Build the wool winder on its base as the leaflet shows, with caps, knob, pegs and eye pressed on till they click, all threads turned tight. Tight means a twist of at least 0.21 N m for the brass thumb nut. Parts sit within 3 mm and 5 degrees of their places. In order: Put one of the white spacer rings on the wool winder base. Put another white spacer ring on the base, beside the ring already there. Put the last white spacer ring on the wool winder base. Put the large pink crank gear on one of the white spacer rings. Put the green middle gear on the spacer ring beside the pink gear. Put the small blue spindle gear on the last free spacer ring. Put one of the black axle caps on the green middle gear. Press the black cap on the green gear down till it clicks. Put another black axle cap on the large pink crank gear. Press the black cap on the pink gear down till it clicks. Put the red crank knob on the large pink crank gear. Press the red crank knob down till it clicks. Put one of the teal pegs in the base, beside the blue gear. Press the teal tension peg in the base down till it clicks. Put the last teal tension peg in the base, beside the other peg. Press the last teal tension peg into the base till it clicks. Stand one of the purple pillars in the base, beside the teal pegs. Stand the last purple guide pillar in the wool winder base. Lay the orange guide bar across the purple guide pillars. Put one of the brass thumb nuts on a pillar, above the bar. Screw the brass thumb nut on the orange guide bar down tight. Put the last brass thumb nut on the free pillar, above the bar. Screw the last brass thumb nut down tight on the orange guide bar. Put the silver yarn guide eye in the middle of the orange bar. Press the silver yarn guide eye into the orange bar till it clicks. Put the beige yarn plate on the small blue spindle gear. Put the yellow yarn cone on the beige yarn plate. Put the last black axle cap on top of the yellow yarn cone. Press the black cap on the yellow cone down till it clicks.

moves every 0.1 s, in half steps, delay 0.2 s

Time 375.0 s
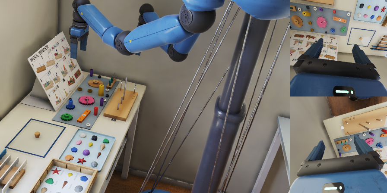C530 R525705722500600500473500404094e567671659 L450684641500600500473500404094e504638584

hold
B503499502
B509497507
B517494513
B522492517
B524492518
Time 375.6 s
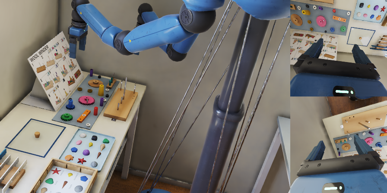C530 R521704722500600500475500403094e565671659 L448683641500600500474500403094e502638584

B521493515
B514495510
hold
hold
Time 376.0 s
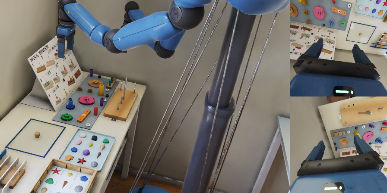C530 R504705725501600500479500402094e552671664 L434685640500600500479500402094e493638586

hold
hold
hold
L492506503
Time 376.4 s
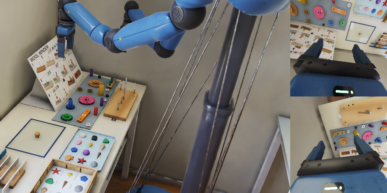C530 R505704724500600500480500402094e550671664 L436683639500600500480500402094e492638586

hold
hold
hold
hold
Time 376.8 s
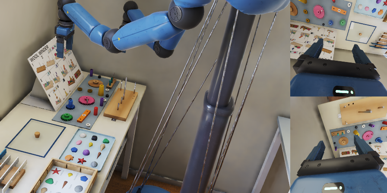C530 R503705725500600500480500402094e550671664 L434684640500600500480500402094e492638586

R493520490500512500494 L505498477502500504500
R478546485500528500470 L501500455502500507500
R471570478500548500500 L502502439502500510500
R468582476500564500460 L504502430502500510500
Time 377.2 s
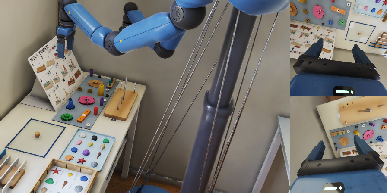C530 R503708723500600500473500404094e550671664 L435683636498600501479500402094e493640584

R472584477501572501460 L507502422503500511500
R475578480501576501460 L507500416502500513500
R477574481500576503470 L508498412501500514500
R478574482500576503500 L509498408502500515500
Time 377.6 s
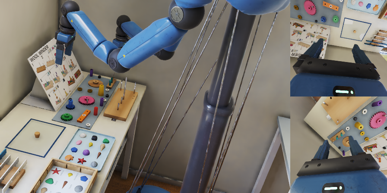C530 R496728718501600500426500433048e550672660 L436684618488599503479501402094e501656571

R477578481500578500500 L508500403502500515500
R475580483500576500500 L506500399502500515500
R474584481501572501500 L506500399502500515500
R475588480501564501500 L507500398502498515500
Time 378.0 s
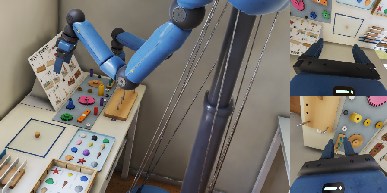C530 R491743715500600500402500478033e549672660 L438683600478597505479500402094e509664561

R483576487501544501500 L507500398502498515500
R490556493499524501500 L508498401503500517500
R494528497499510501500 L508498403502500515500
L509500405502500513500
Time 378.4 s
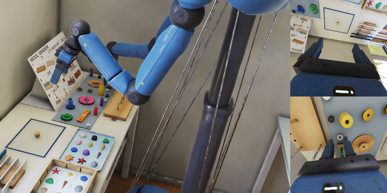C530 R487761711500600500402500518033e543669663 L439683577466594507480500402094e520671548

R503500500 L508500409500500508500
L509500413
L510500422
L509500429
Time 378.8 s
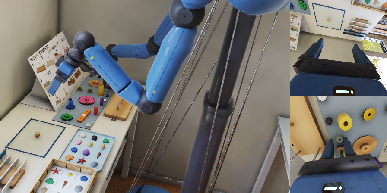C530 R486763711500600500402500521033e541668665 L441683557458590509479500402094e530674539

L506500437
L505500447
L505500472
L503500491
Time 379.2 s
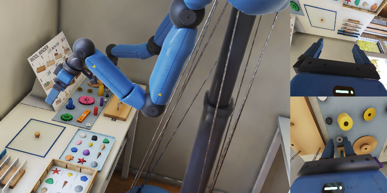C530 R486763711500600500402500521033e541668665 L443683540458590509479500402094e534675535

L500500500500500500500
hold
R497502500
R496510502
R493518502501500501500
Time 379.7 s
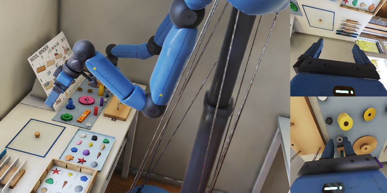C530 R486763711500600500402500521033e541668665 L443683539458590509479500402094e534675535

R496520502
R499516501
hold
R500500500
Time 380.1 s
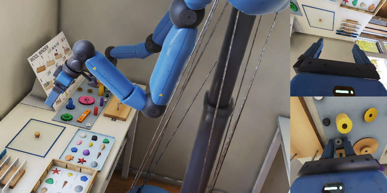C530 R485767711499600500402499521033e538667667 L443683539458590509479500402094e534675535

hold
R501500499500500500467
hold
R500500500
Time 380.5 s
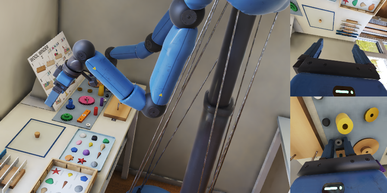C530 R485767711499600500402499521033e538666667 L443683539458590509479500402094e534675535

hold
hold
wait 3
R501468499
R503436491
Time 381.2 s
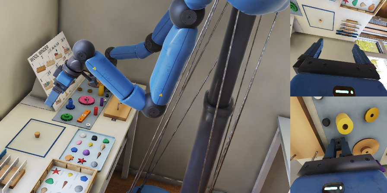C530 R485768711499600500402499521021e538666667 L443683539458590509479500402094e534675535

R510420471
R519416450 L501498499
R528430428
R532448412
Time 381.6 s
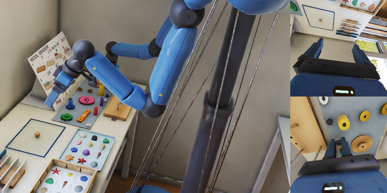C530 R486756709499600501402499520021e545671660 L443683539458591509479500402094e534675535

R533466405
R534478401
R534490398
R537498398
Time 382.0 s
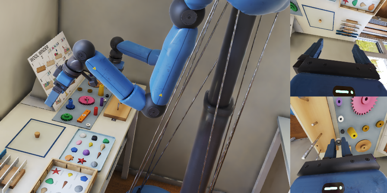C530 R493743689499600501402499521021e563676644 L443683539458590509479500402094e534675535

R537510398
R533524405
R524540433
R514546461
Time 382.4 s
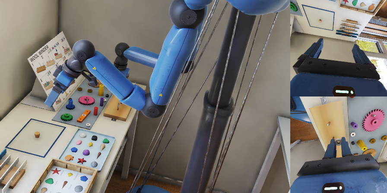C530 R500743669499600501402499521021e574676639 L443683539458590509479500402094e534675535

R506532481
hold
hold
hold
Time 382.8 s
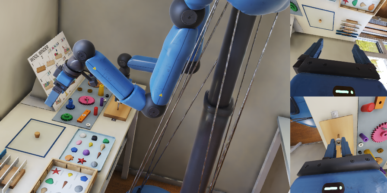C530 R504751659499600501402499521021e580675638 L443683539458590509479500402094e534675535

hold
hold
R500504500
R500508500
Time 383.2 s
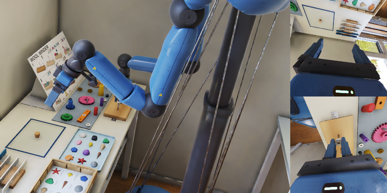C530 R504751659499600501402499521021e580675638 L443683539458590509479500402094e534675535

R500510500
R500510500
R500510500
R500510500
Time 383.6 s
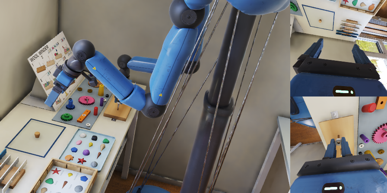C530 R504753659499600501402499521021e579675638 L443683539458590509479500402094e534675535

hold
R500502500
hold
hold
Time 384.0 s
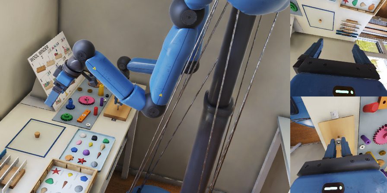C530 R504755659499600501402499521021e579675638 L443683539458590509479500402094e534675535

R500514500
R500530500
R500534500
R500530500
R500522500
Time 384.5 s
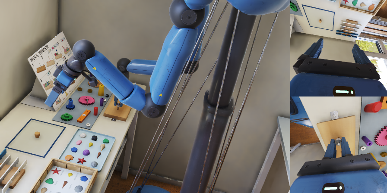C530 R504759659499600501402499521021e577676639 L443683539458590509479500402094e534675535

R500514500
R500508500
hold
hold
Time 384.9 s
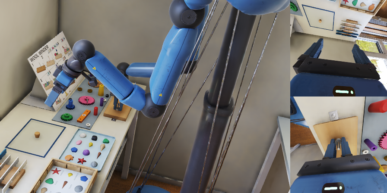C530 R504764659499600501402499521021e576676639 L443683539458590509479500402094e534675535

R503500500499500499510
R503500500499500499509
R500500500
hold
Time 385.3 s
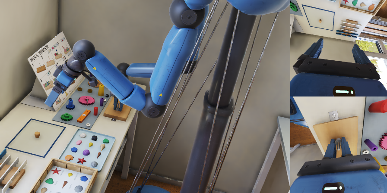C530 R504764659500600500402500521021e576676639 L443683539458590509479500402094e534675535

hold
hold
R500486500
R500460500
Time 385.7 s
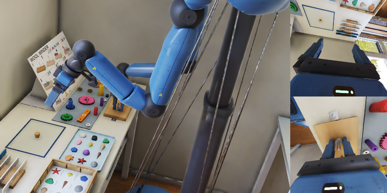C530 R504764659500600500402500521030e576676639 L443683539458590509479500402094e534675535

R500440500
R501434499
R493442490499502501500
R479456472494504500500
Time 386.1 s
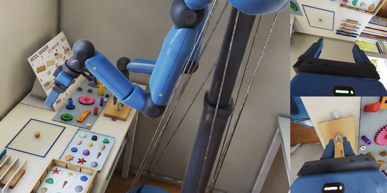C530 R504754659500600500402500521030e578675638 L443683539458590509479500402094e534675535

R461478453487508502503
R444500434478514507500
R435516423471518508500
R433522419465522511500
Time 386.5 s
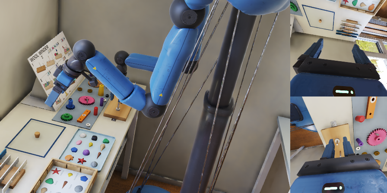C530 R498747651498600493403499525030e577676639 L443683539458590509479500402094e534675535

R432522418465524514500
R432522420465524517500
R433526422467522515500
R433530425471520514500
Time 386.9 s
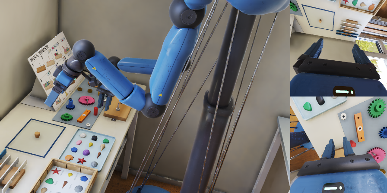C530 R483752633486595471409499541031e569676641 L443683539458590509479500402094e534675535

R444532440479514514500
R466536463489508509500
R485530484496504504500
R496514496497502503500
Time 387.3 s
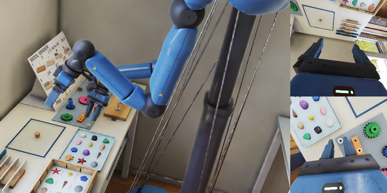C530 R470759619473586456414500552033e560676641 L443683539458590509479500402094e534675535

hold
hold
hold
R499510501
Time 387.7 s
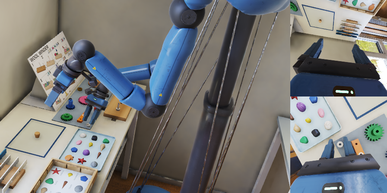C530 R469761618471585455415499553033e557675641 L443683539458590509479500402094e534675535

R497520503
R497522503
R499516501
R500508500
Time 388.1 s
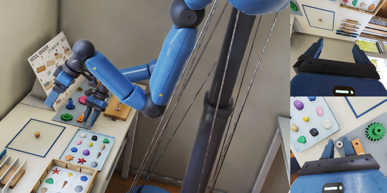C530 R469765618472585455415499553033e555675641 L443683539458590509479500402094e534675535

hold
hold
R500500500500500500467
hold
hold
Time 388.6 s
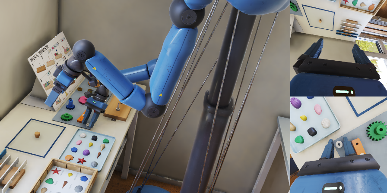C530 R469766618471585455415499553033e554675641 L443683539458590509479500402094e534675535

hold
hold
hold
hold
